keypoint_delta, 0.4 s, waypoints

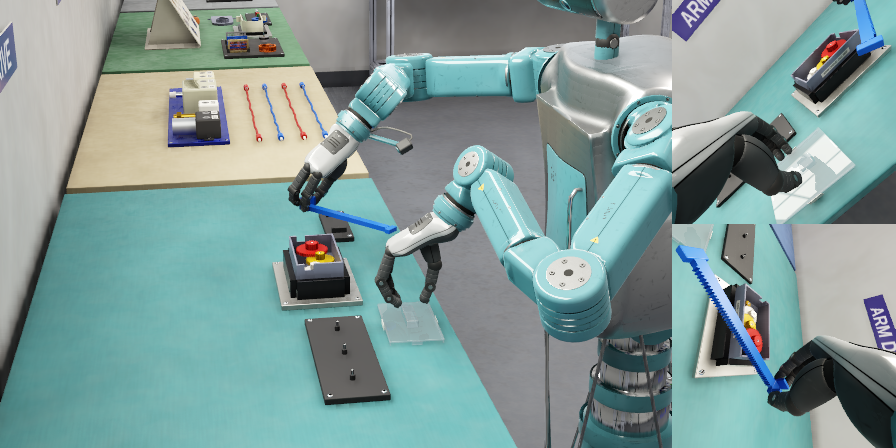R -55 625 1849, -36 89 28, -63 -1 -78, 17, tips 15 31 124, 21 62 126, 4 63 125. L 105 689 1579, 0 100 0, 100 0 10, 28, tips 15 -25 125, 21 -68 125, 4 -69 125. Base. Camera 738, 0 34 94, 100 1 0

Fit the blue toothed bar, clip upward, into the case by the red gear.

R466500466541501513546501553t502521493i500486495m500494498 L500500500504500500496500499t500500500i500500500m500500500 B500500500
